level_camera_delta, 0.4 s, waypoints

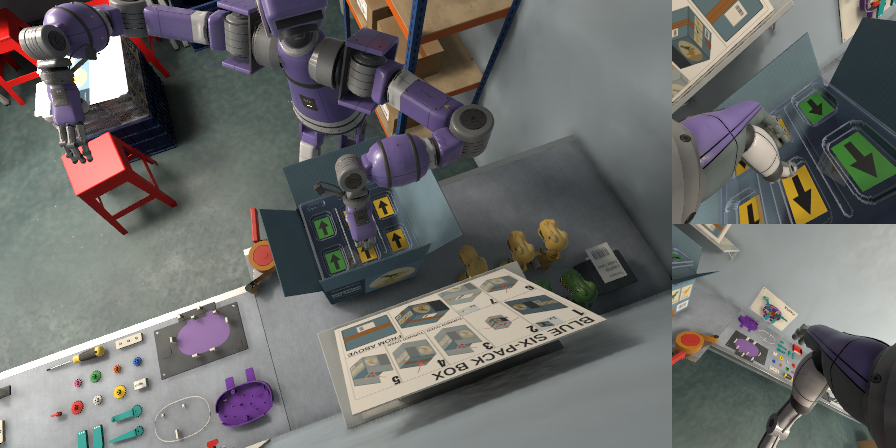R -679 781 538, -7 99 -16, 18 -14 -97, 96, tips 15 -36 106, 21 130 107, 4 130 109, -13 131 104. L -17 985 329, -4 99 13, -28 -14 95, 30, tips 15 -24 124, 22 -69 126, 4 -69 125, -12 -68 122. Base. Camera 2097, -7 94 34, 100 8 0

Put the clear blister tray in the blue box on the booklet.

R500501500500500500500t500500500i500501500m500500500r500500499 L500655501500500500485t500488498i500506499m500504499r500502500 B500500500
